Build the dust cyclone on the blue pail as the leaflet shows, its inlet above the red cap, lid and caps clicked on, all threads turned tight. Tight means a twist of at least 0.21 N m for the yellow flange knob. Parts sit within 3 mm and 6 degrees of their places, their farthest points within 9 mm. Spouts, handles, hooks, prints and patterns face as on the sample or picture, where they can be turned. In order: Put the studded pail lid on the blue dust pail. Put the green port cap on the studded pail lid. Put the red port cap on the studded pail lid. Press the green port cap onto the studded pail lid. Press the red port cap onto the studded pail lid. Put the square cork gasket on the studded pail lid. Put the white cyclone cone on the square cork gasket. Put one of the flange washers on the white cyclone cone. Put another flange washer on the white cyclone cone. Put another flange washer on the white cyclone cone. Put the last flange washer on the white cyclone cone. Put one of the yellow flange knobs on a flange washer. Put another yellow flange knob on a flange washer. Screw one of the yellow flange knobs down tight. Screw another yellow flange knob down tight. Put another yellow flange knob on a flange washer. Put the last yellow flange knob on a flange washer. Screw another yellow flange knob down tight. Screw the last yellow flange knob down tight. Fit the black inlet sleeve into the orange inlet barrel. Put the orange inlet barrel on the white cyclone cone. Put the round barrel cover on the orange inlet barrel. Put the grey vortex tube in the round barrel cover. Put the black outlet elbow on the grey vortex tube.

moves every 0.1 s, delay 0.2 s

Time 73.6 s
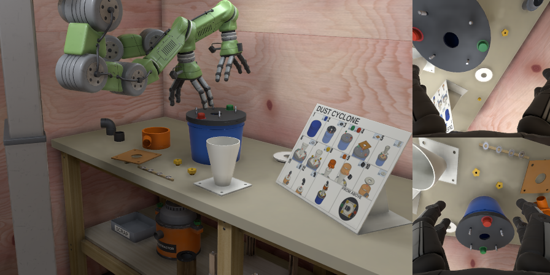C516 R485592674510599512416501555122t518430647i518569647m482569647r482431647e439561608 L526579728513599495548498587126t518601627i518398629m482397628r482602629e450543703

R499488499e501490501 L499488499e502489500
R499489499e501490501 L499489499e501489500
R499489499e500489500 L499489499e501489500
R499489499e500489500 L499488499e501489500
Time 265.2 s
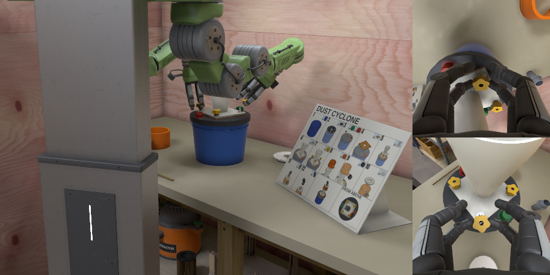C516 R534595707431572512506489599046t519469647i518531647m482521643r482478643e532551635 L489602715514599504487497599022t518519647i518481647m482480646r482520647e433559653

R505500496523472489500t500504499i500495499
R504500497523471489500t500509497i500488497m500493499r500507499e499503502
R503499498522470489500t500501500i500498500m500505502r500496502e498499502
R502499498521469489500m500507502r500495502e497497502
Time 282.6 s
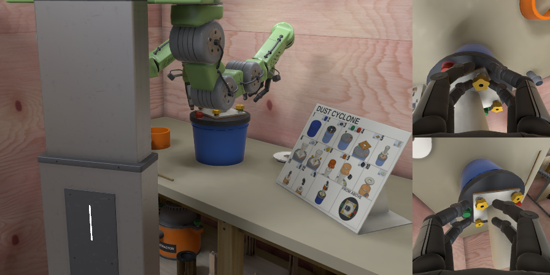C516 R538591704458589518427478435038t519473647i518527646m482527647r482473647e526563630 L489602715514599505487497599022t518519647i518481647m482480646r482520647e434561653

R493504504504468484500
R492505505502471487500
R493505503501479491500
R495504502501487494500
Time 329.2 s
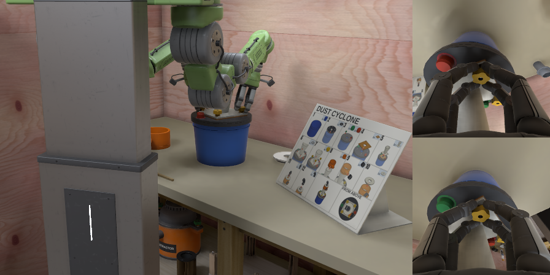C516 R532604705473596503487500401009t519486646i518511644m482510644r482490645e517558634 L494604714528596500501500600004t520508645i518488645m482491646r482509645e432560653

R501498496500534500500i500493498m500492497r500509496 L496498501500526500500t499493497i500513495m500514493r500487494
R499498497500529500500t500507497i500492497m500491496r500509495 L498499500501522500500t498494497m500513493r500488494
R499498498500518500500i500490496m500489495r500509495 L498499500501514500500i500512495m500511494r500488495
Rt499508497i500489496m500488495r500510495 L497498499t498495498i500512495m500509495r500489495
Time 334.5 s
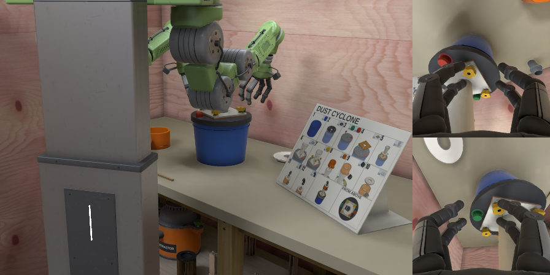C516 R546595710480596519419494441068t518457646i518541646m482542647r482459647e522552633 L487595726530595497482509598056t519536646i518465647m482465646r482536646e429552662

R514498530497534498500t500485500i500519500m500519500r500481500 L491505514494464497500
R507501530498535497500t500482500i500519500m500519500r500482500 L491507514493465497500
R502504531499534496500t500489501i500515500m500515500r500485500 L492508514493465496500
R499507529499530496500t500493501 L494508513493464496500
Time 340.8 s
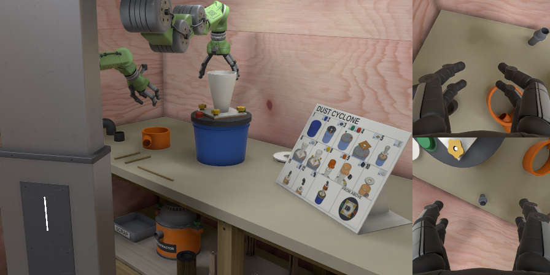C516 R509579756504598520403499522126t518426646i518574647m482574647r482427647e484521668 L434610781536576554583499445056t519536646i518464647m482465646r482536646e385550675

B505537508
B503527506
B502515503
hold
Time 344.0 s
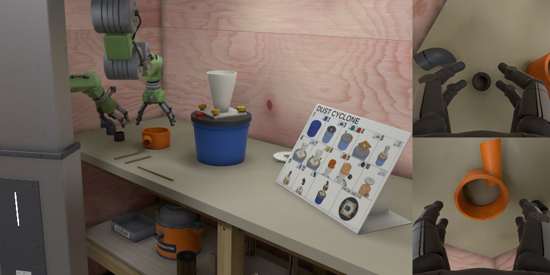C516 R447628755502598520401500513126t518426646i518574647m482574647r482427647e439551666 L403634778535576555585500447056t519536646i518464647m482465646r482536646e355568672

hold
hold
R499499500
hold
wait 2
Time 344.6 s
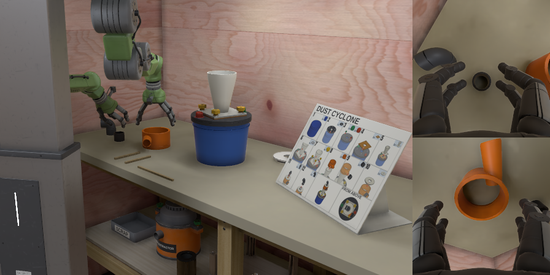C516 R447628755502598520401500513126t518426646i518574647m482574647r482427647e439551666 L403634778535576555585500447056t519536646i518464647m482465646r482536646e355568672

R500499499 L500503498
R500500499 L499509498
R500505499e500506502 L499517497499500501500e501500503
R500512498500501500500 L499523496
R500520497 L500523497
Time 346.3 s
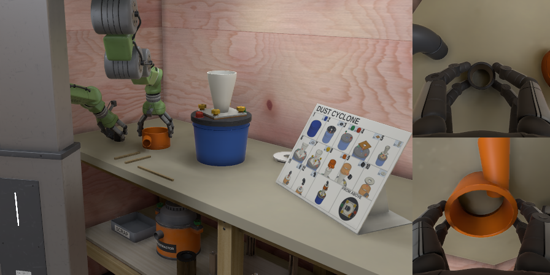C516 R446641755503598521401500514111t518436647i518563646m482563647r482437646e439557668 L403649777534577554585500447034t519525647i518475647m482473647r482527647e357570676

R500495498t500518502i500470502m500470502r500530502 Lt500475489i500536482m500537483r500464484
R500491498t500529502i500453498m500453498r500546498 Lt500474488i500538481m500538482r500463482
R500484499t500531501i500453497m500454497r500548497 L500496498i500536482
R500475500500501499500 L500491498
R500464499i500455497e499500497 L500482499m500537482e500497500
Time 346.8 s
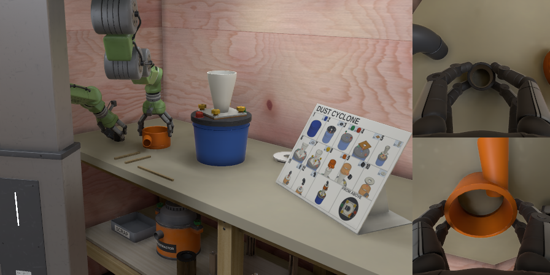C516 R447639755503598521401500514107t519438647i518560647m482560647r482438647e439557667 L403649777534577554585500447029t519523646i518478646m482476646r482524646e357570676

R501456499499502499500e499497498 L500474497501501500500e498497494
R503450499499503498500e499490503 L503466490501507501500e495498489
R506447500499505496500 L508461483501514502500
R509447500498508496500 L512460475502522502500
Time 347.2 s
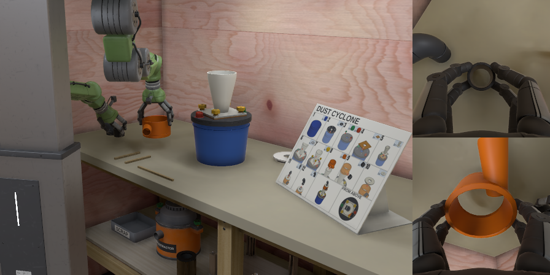C516 R447625755504598520401501516106t519438647i518560647m482560647r482438647e438555665 L403643776534577554584500446029t519522646i518478646m482476646r482524646e356569673

R513448500498509496500 L515461469504527502500
R517448499498511496500e503479512 L517463465506530502500
R520450498499512496500e504481511 L519465463507532501500e497501493
R523452496499513496500e503488507 L519467463509532499500e495498489
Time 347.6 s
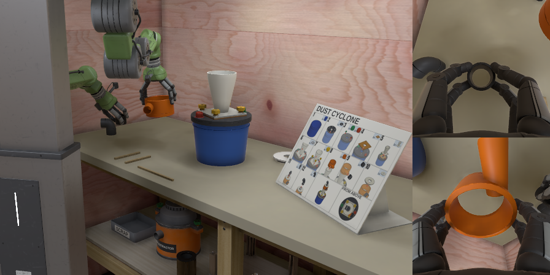C516 R452600755513598517404508528106t519438647i518560647m482560647r482439647e438545668 L409624764548576544561507421029t519522646i518478646m482476646r482524646e352569663

R525452494500514497500 L519468463511531497500
R527456490500515497500 L519471462512530496500
R530457488501515498500 L519470463513530494500
R532460484501515499500 L519471463515529493500
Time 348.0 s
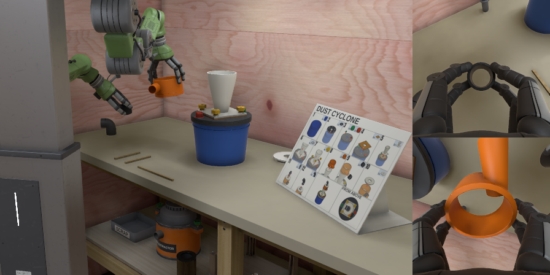C516 R461583754520597514411512544106t519438647i518560647m482560647r482439647e440540670 L416612750564571530526518405029t519522646i518478646m482476646r482524646e350569658

R534462481501516499500e515481498 L520471463516528492500
R534466479502516500500e515485496 L521472463517527490500
R535469476502516500500e516485492 L521472464519525489500
R536472472502516501500e517489491 L521472464520523487500e500503496
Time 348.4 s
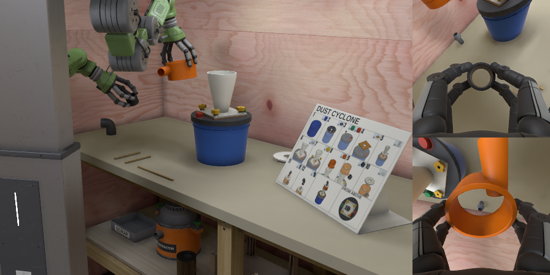C516 R477563747525596510426513566106t519438647i518560647m482560647r482439647e448529669 L426597732581557512484541410029t519522646i518478646m482476646r482524646e348571652

R535475469503515502500e518491489 L521473463521522486500e500506492
R535479467503515502500 L522473463522520485500
R535483464502515502500e517493484 L522474464523519484500e501504497
R534488462502515503500 L524473466523517483500
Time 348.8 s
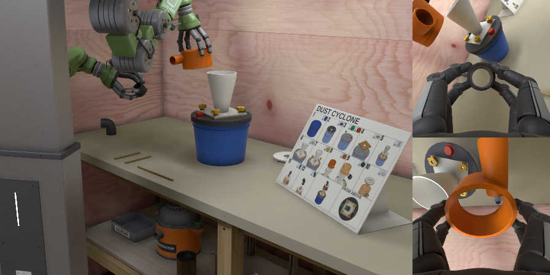C516 R493552735525596508443508582106t519438647i518560647m482560647r482439647e455524662 L436585716592540498468570436029t519522646i518478646m482476646r482524646e347574647

R533493461503514503500 L526474467523514482500
R529500463502511503500 L528475469523512481500
R523506467501509503500e512510484 L531475472523510481500e505504500
R514509478501506502500 L532479481519507484500
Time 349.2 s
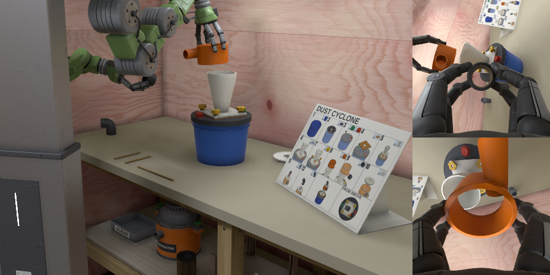C516 R506548721523597507460503592106t519438647i518560647m482560647r482439647e460523655 L446574703597521488476591468029t519522646i518478646m482476646r482524646e348575644

R506509489500503501500 L531485491514504488500
R501504496i501455497m501455498r501548497 L524491499508502492500
Rt499530501i501455497m501455498r501548497 L515496503503501496500
Ri501455497m501455498r501548497 L506499503501500499500
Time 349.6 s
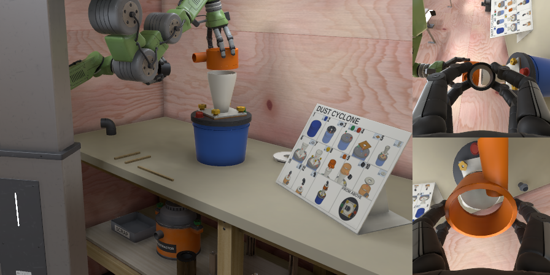C516 R514552710520598507469500595106t519438647i518560647m482560647r482439647e464528649 L462565694598502480498600498029t519522646i518478646m482476646r482524646e355577647

R497498498i501455497m501455498r501547497
Ri501455497m501455498r501547497 L498499498
Ri501455497m501455498r501547497
Ri502455497m502455498r502548497
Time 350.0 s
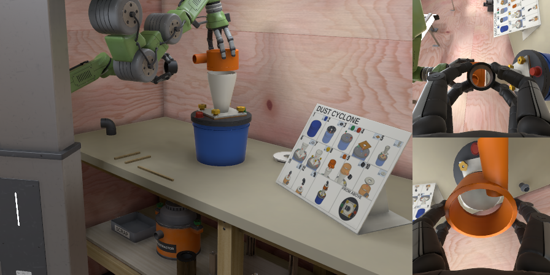C516 R513552711520598506469500595106t519438647i518560647m482560647r482439647e463528649 L465564696598500479500600500029t519522646i518478646m482476646r482524646e356576648

Ri502455497m502455498r502548497
R498499500i502455497m502455498r502548497 L498500500
R498499500i502455497m502455498r502547497 L498500500
Ri502455497m502455498r502547497
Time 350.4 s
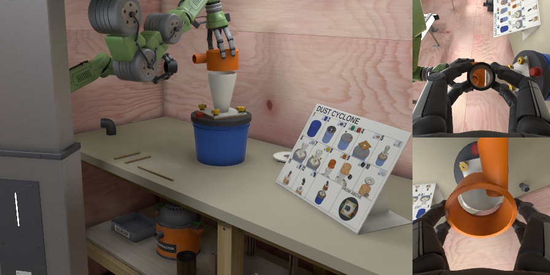C516 R514552710520598506469500595106t519438647i518560647m482560647r482439647e463528649 L465564696598500479500600500029t519522646i518478646m482476646r482524646e356576648

R498498499i502455497m502455498r502548497
Ri502455497m502455498r502548497
Ri502455497m502455498r502548497
R499500499500501501500i502455497m502455498r502548497 L501499500e502493503
R499503500500501502500i502455497m502455498r502548497 L506499503
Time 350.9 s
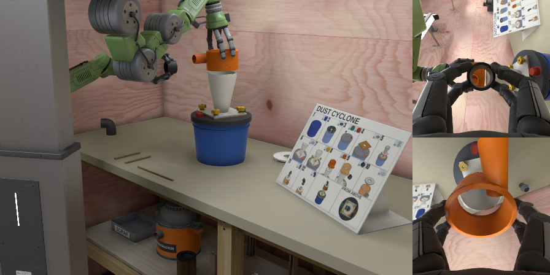C516 R513553711520598506469500595106t519438647i518560647m482560647r482439647e463528650 L465564696598500479500600500029t519522646i518478646m482476646r482524646e356576648

R499505499500501502500i502455497m502455498r502548497 L512499506i501536483m501537482r501464483
R499505499i502455497m502455498r502548497 L516500508i501536483m501537482r501464483
R499503499i502455497m502455498r502548497 L518498510i501536483m501537482r501464483
R498503499i502455497m502455498r502548497 L519499510i501536482m501537481r501464482
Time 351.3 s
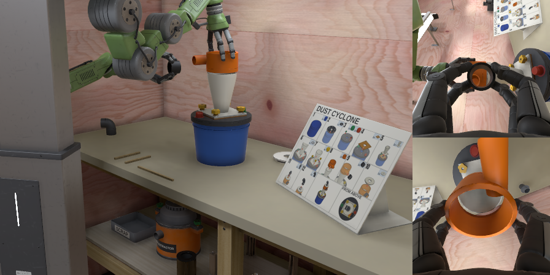C516 R514555711518598506470500595106t519438647i518560647m482560647r482439647e464528650 L470564698598500479500600500029t519522646i518478646m482476646r482524646e360573652

R498503499t498530501i502455497m502455498r502548497 L517499508i501536482m501537481r501464482
R498503499i502455497m502455498r502548497 L513499506i501536483m501537482r501464483
R498508499i502455497m502455498r502548497 L508499504t499476490i501536483m501537482r501464483
R498515499i502455497m502455497r502547497 L503499502i501536483m501537482r501464483
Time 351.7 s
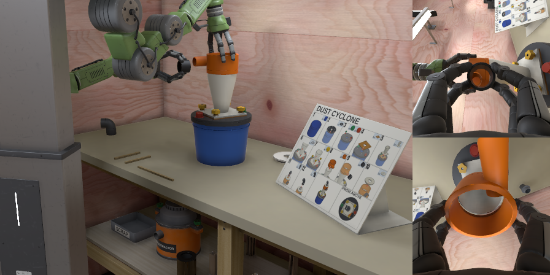C516 R514556711518598506470500595106t518438647i518560647m482560647r482439647e464529650 L478564702598500479500600500029t519522646i518478646m482476646r482524646e366570657

R498521499i502455497m502454497r502547497 Li501536483m501537482r501464483
R499526499t500530501i500454497 Li502536482m501537481r502464482
R500521500 Li502536482m502537481r502464482
Li502536483m502537482r502464483
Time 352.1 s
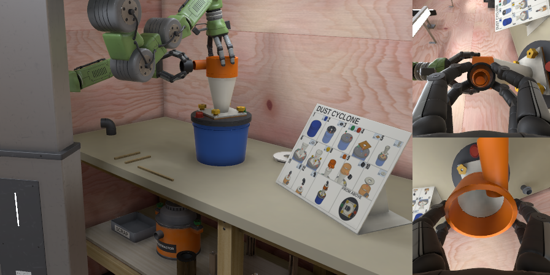C516 R513560711519598506470499595106t518438647i518560647m482560647r482438647e464532649 L478564703598500479500600500029t519522646i518478646m482476646r482524646e367570658

Li502536483m502537482r502464483
Li502536483m502537482r502464483
Li502536482m502537481r502464482
Li502536482m502537481r502464482
Li502536483m502537482r502464483
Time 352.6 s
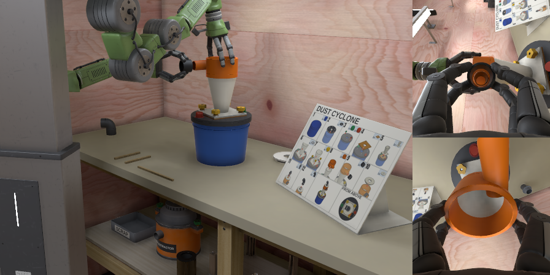C516 R513560711519598506470500595106t519438647i518560647m482560647r482438647e464532649 L478564703598500479500600500029t519522646i518478646m482476646r482524646e367570658

L503500501i502536483m502537482r502464483
L504501502i502536483m502537482r502464483
Li502536482m502537481r502464482
Li502536482m502537481r502464482
Li502536483m502537482r502464483
Li502536483m502537482r502464483
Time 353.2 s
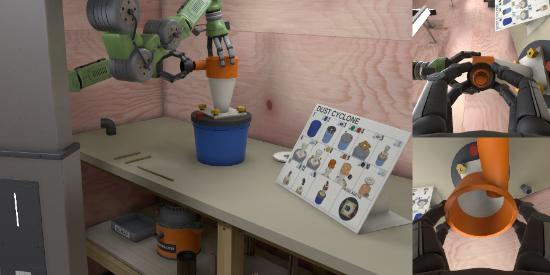C516 R513560711519598506470500595106t519438647i518560647m482560647r482438647e464532649 L479564703598500479500600500029t519522646i518478646m482476646r482524646e367570659

R500516500 L502500501500499500500i502536483m502537482r502464483
R499510500500500500500 L504500501500497500500i502536482m502537481r502464482
R499508500 L505500501500496500500i502536482m502537481r502464482
R499508500 L504499500500495500500i502536483m502537482r502464483
L503499500500496500500i502535483m502537482r502464483
L503500500i502536483m502537482r502464483
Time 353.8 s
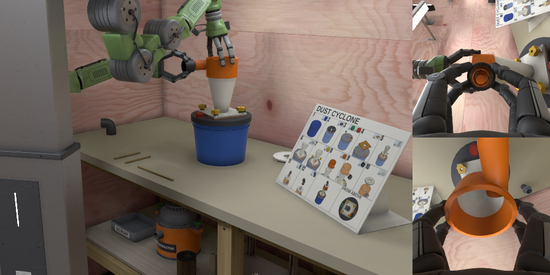C516 R513559711519598506470500595106t519438647i518560647m482560647r482438647e463532649 L481564704599500485500600500029t519522646i518478646m482476646r482524646e367571657

L503500502i502536482m502537481r502464482
L504500502i502536482m502537481r502464482
L505500503i502536483m502537482r502464483
L508500504i502536483m502537482r502464483
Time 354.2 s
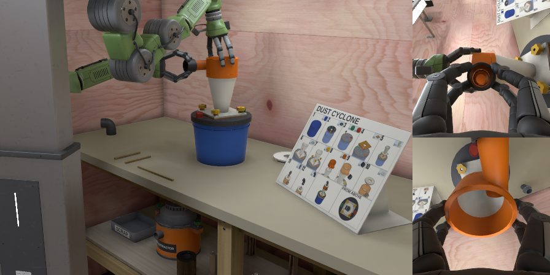C516 R513559711519598506470500596106t519438647i518560647m482560647r482438647e463532649 L482564704599500486500600500029t519522646i518478646m482476646r482524646e367570657

L511500506i502535483m502537482r502464483
L514500507i502535483m502537482r502464483
L515500507i502535483m502537482r502464483
L515500507i502535483m502537482r502464483
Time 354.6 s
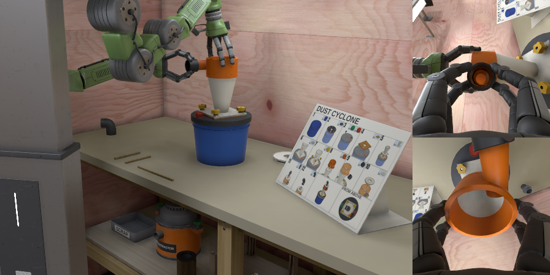C516 R513559711519598506470500596106t519438647i518560647m482560647r482438647e463532649 L484564706599500486500600500028t519522646i518478646m482476646r482524646e369569658

L514500506i502535483m502537481r502464482
L512500505i502535483m502537481r502464482
L509500504i502535483m502537481r502464482
L506500502i502535483m502537481r502464482
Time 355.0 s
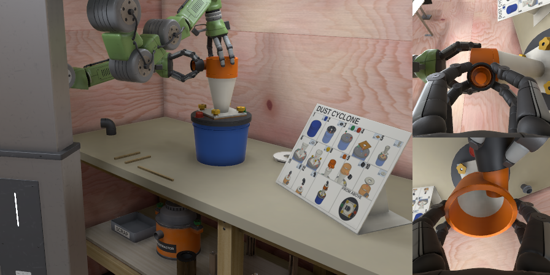C516 R513559711520598506471500596106t519438647i518560647m482560647r482438647e463532649 L489564708599500486500600500028t519522646i518478646m482476646r482524646e373567662

Li502535483m502537481r502464482
Li502535483m502537481r502464482
Li502535483m502537481r502464482
L502500500i502535483m502537481r502464482
L501500500i502535483m502537481r502464482
L499500499i502535483m502537481r502464482
L498500499i502535483m502537481r502464482
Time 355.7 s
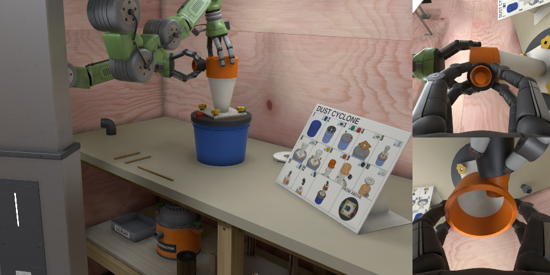C516 R513559711519598506471500596106t519438647i518560647m482560647r482438647e463532649 L490564709599500486500600500028t519522646i518478646m482476646r482524646e374566662

L497500499i502535483m502537481r502464482
Li502535483m502537481r502464482
Li502535483m502537481r502464482
Li502535483m502537481r502464482
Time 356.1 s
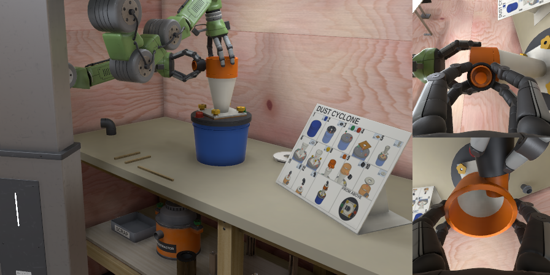C516 R513559711519598506470500596106t519438647i518560647m482560647r482438647e463532649 L490564709599500486500600500029t519522646i518478646m482476646r482524646e374566662

Li502535483m502537481r502464482
L499500500i502535483m502537481r502464482
L502500501t499476489i502535483m502537481r502464482
L503500502i502535483m502537481r502464482
Li502535483m502537481r502464482
Li502535483m502537481r502464482
Li502535483m502537481r502464482
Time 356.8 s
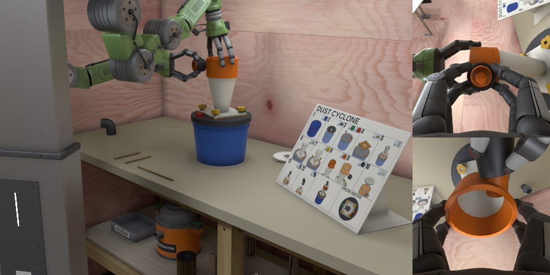C516 R513559711519598506471500596106t519438647i518560647m482560647r482438647e463532649 L490564709599500486500600500028t519522645i518478646m482476646r482524646e374566662

Li502535483m502538481r502464482
L501500501i502535483m502538481r502464482
L499500500i502535483m502538481r502464482
L498500500i502535483m502538481r502464482
Li502535483m502538481r502464482
Li502535483m502537481r502464482
Li502535483m502538481r502464482
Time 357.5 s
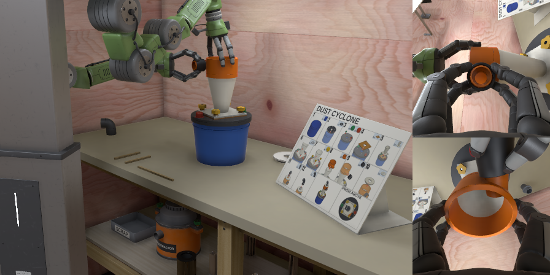C516 R513559711519598506471500596106t519438647i518560647m482560647r482438647e463532649 L490564709599500486500600500029t519522645i518478646m482476646r482524646e374566662

Li502535483m502538481r502464482
L500500500i502535483m502538481r502464482
L501500501i502535483m502538481r502464482
L502500501i502535483m502538481r502464482
Li502535483m502538481r502464482
Li502535483m502538481r502464482
Li502535483m502538481r502464482
Li502535483m502538481r502464482
L500500501t499476490i502535483m502538481r502464482
L499500500i502535483m502538481r502464482
L498500500i502535483m502538481r502464482
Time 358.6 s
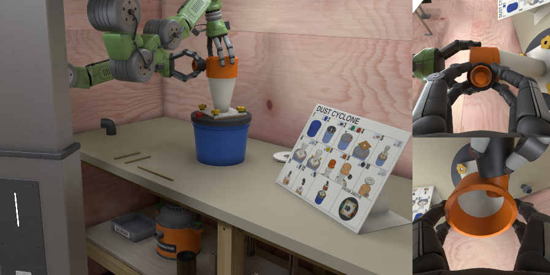C516 R513559711519598506471500596106t519438647i518560647m482560647r482438647e463532649 L490564709599500486500600500029t518522645i518478646m482476646r482524646e374566662

Li502535483m502538481r502464482
Li502535483m502538481r502464482
Li502535483m502538481r502464482
Li502535483m502538481r502464482
L500500500i502535483m502538481r502464482
L501500501i502535483m502538481r502464482
L502500501i502535483m502538481r502464482
Li502535483m502538481r502464482
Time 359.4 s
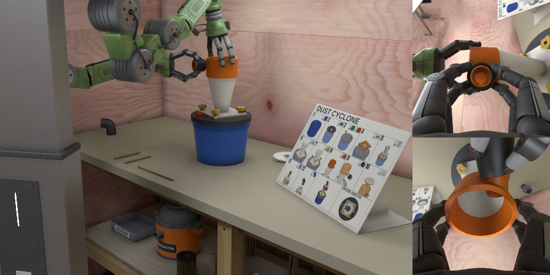C516 R513559711519598506471500596106t519438647i518560647m482560647r482438647e463532649 L490564709599500486500600500029t518522645i518478646m482476646r482524646e374566662

Li502535484m502538481r502464482
Li502535484m502538481r502464482
Li502535484m502538481r502464482
L500500501i502535484m502538481r502464482
L499500500i502535483m502538481r502464482
L497500499i502535483m502538481r502464482
L496500498i502535483m502538481r502464482
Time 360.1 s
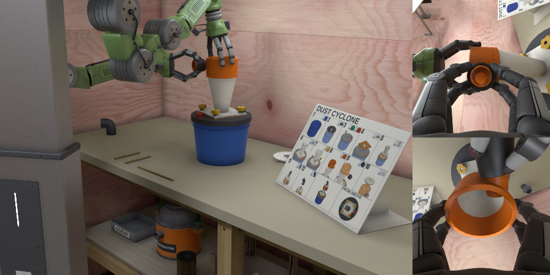C516 R513559711519598506471500596106t519438647i518560647m482560647r482438647e463532649 L490564709599500486500600500029t518522645i518478646m482476646r482524646e374566662

L495500498i502535484m502538481r502464483
Li502535483m502538481r502464482
Li502535483m502538481r502464482
Li502535484m502538481r502464483
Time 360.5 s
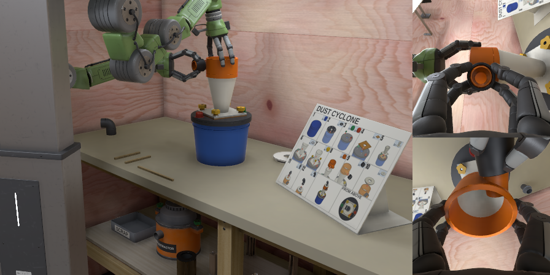C516 R513560711519598506470500596106t519438647i518560647m482560647r482438647e463532649 L490564708599500486500600500029t518522646i518478646m482476646r482524646e374567662

Li502535484m502538481r502464483
R499505500 L498500499i502535484m502538481r502464483
R499501500t499529502i500456498m500456498r500545498 L499500500t500477490i502534484m502536482r502465483
R499500500t500514502i500479502m500479502r500522502 L500500500t500489496i501517494m501519493r501482494
Rt500499500i500500501m500500501r500500501 Lt500501500i500501500m500500501r500500501
Rt500499500i500501500m500501500r500499500 Li500499500m500499500r500501500
Rt500499500i500502500m500502500r500499500 Lt500501500i500499500m500499500r500501500
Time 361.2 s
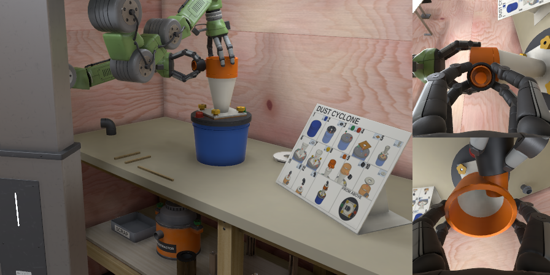C516 R513559711519598506470500596108t519437647i518561647m482561647r482437647e463532649 L490564708599500486500600500031t519523646i518477646m482475646r482525646e374567662

Rt500499500i500502500m500502500r500499500 Lt500502500i500499500m500499500r500501500
Rt500498500i500503500m500503500r500498500 Lt500503500i500498500m500498500r500503500
Rt499494500i500509500m500509500r500491500 Lt500510500i500490500m500491500r500510500
Rt499491500i500509500m500509500 Lt500512501i500485500m500486500r500513500
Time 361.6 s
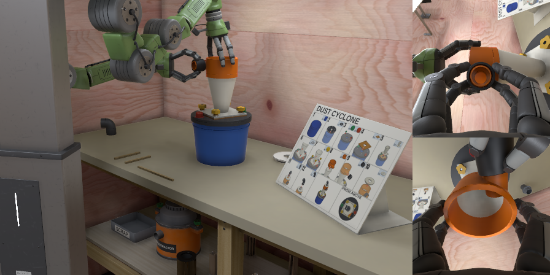C516 R513560711519598506470500595113t519434647i518563647m482563647r482435647e463532649 L490565709599500486500600500035t519526646i518474646m482473646r482526646e374567662

Ri500507499m500507499 Li500489500m500490500r500509500
Rt500497499 Li500495500m500495500
hold
Ri500501500m500501500 Lm500501500
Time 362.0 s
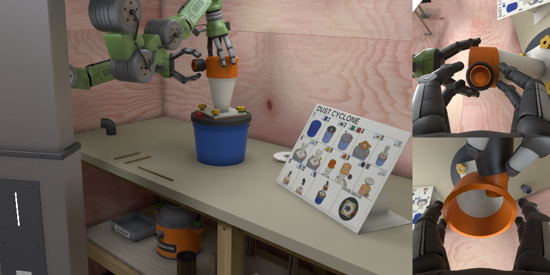C516 R513560711519598506470500595126t518425647i518573647m482573647r482426647e463532649 L490565709599500486500600500060t519538647i518462646m482461646r482537646e374567662

R498495499 L495499499
R499489499 L490499498
R499482499 L483499496
R498477498 L477499495
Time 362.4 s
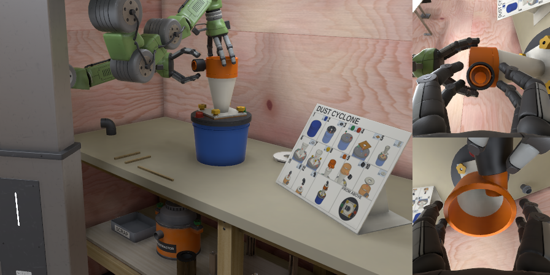C516 R513558711519598506470500595126t519426646i518574647m482574647r482426647e463532649 L489565709599500486500600500060t519538647i518462646m482462646r482538646e373567661

R501478498501501500500 L472499495
R506485499502503500500t500501501r500501500 L469499497t500499500
R517492498503505501500 L465499504498500500500t500495500i500506500m500506500r500495500
R530495496505509503500 L460499514497500500500i500510500m500510500e482501500
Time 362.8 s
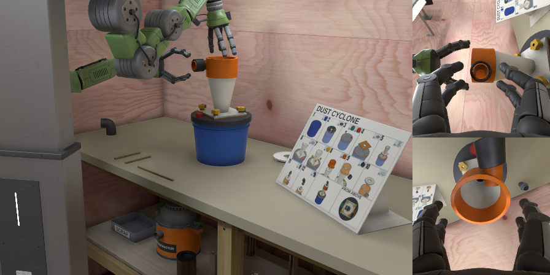C516 R515550711519598507472498596126t519426646i518574647m482574647r482426647e464524650 L477564707599500487500600500060t519538647i518462646m482462646r482538646e365572657

R540502492506512504500e527501501 L461500519497500500500t500495500i500505500m500505500e485498505
R545512487506514506500 L465500520496501500500t500494500i500505500m500505500r500495500
R543523482505515507500 L472500516i500504500m500503500r500495500
R539530478503515506500 L482498511498500500500r500495500
